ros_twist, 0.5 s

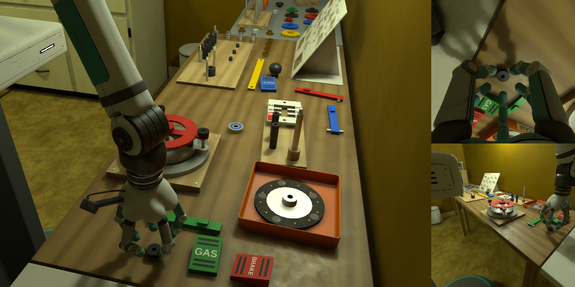R 548 -163 46, 0 1 -100, 30 95 0, 50, tips 0 -33 146, 31 -10 146, 19 27 146, -19 26 147, -31 -10 146. Camera 787 -616 613, -21 80 -56, 96 27 2

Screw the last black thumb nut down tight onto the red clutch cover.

twist: {linear: {x: 0.004, y: 0.002, z: -0.049}, angular: {x: 0.00, y: 0.00, z: 0.00}}
gripper: {position: 0.041}
thumb: {thumb_x: 0.000, thumb_y: 0.008, thumb_z: 0.000}
index: {index_x: -0.008, index_y: 0.002, index_z: 0.000}
middle: {middle_x: -0.004, middle_y: -0.008, middle_z: 0.000}
ring: {ring_x: 0.006, ring_y: -0.008, ring_z: -0.002}
little: {little_x: 0.008, little_y: 0.001, little_z: 0.000}
